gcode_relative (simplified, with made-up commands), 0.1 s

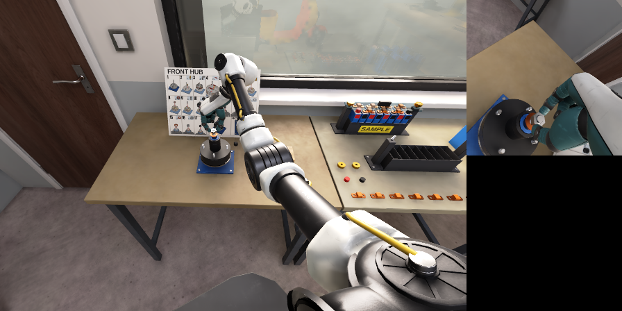R 615 -241 180, -1 -2 -100, 34 94 -2, 6, tips 15 32 124, 15 63 125, 7 44 71, -10 41 63, -21 39 57. Base. Head -27 46. Camera 70 -40 653, 61 -31 -73, -45 -89 0

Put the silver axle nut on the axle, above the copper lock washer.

G91 G1 X-0.4 Y-0.3 Z-0.1 A0.0 B0.1 C-9.8 S0.0
M100 (thumb) -0.4 1.5 -0.5
M100 (index) 0.0 -1.2 -0.5
M100 (middle) 0.0 0.0 -1.0
M100 (ring) 0.0 0.0 -1.1
M100 (little) -0.1 0.5 -0.9
